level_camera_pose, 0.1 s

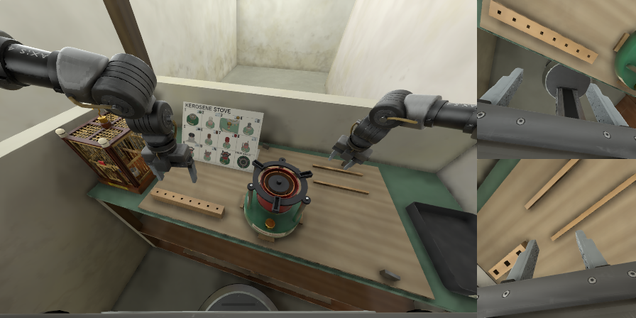R 423 486 463, 5 97 24, 73 13 -67, 57. L -190 391 308, 0 100 0, 100 0 -8, 97. Base. Head 0 45. Camera 651, 0 71 70, 100 0 0
R606622366505597524573513433057 L452598327500600500600500492097 B500500500 E500500

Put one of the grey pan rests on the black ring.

R620630376506595529585510448057
